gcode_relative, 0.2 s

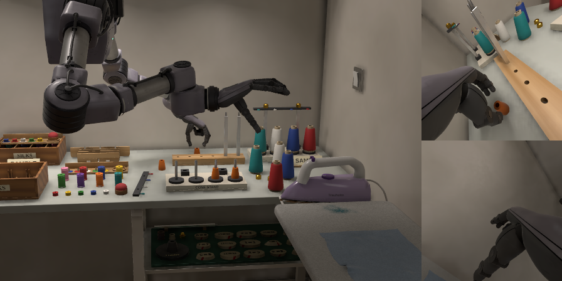R 506 -353 419, 80 -19 -57, 58 4 81, 96, tips 15 -12 123, 26 105 124, 5 106 125, -16 106 122, -40 102 103. L 395 617 65, 1 -1 -100, -100 0 -1, 46, tips 15 -16 124, 23 -77 126, 5 -77 125, -11 -40 66, -27 -38 59. Base. Camera 213 -1674 704, 10 96 -26, 99 -10 1

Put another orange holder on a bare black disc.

T2 G91 G1 X-0.2 Y0.5 Z-2.1
